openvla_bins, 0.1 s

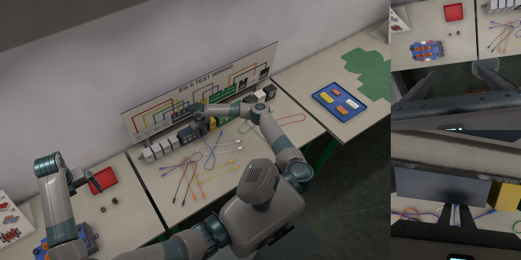R 34 35 1757, 4 57 82, 85 -45 27, 21. L -427 260 1024, 4 57 82, 85 -45 28, 128. Base. Camera 1513, -4 -57 -82

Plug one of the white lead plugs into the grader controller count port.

129 125 119 128 128 128 41 128 128 128 128 128 128 255 128 128 128
